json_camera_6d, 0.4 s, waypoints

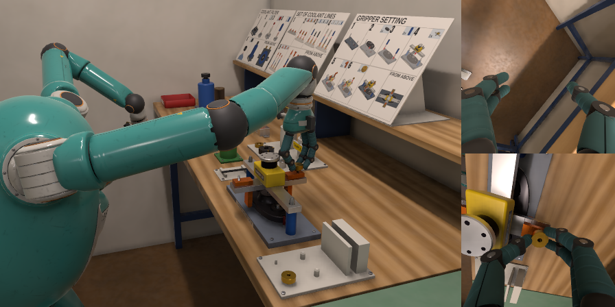R 169 26 1048, 1 94 35, 80 -22 56, 17, tips 0 -17 145, 12 17 147, -12 18 146. L -316 3 1605, 9 76 65, 53 -59 61, 94, tips 0 56 146, 12 -54 147, -12 -55 147. Base. Camera 1417, -1 -94 -35
{"right": {"position": [0.169, 0.026, 1.048], "rotation": [-0.600, -0.273, 0.752, 0.800, -0.222, 0.558], "gripper": 0.017, "thumb": [0.000, -0.017, 0.145], "index": [0.012, 0.017, 0.147], "middle": [-0.012, 0.018, 0.146]}, "left": {"position": [-0.316, 0.003, 1.605], "rotation": [-0.845, -0.281, 0.454, 0.526, -0.589, 0.614], "gripper": 0.094, "thumb": [0.000, 0.056, 0.146], "index": [0.012, -0.054, 0.147], "middle": [-0.012, -0.055, 0.147]}, "base": [0.000, 0.000, 0.000]}

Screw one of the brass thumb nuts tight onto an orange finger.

{"right": {"position": [0.169, 0.026, 1.050], "rotation": [-0.053, -0.350, 0.935, 0.999, -0.032, 0.044], "gripper": 0.004, "thumb": [0.000, 0.006, 0.133], "index": [0.012, -0.004, 0.138], "middle": [-0.012, -0.002, 0.139]}, "left": {"position": [-0.316, 0.003, 1.605], "rotation": [-0.839, -0.288, 0.462, 0.537, -0.578, 0.614], "gripper": 0.094, "thumb": [0.000, 0.057, 0.146], "index": [0.012, -0.054, 0.147], "middle": [-0.012, -0.055, 0.147]}, "base": [0.001, 0.001, 0.000]}
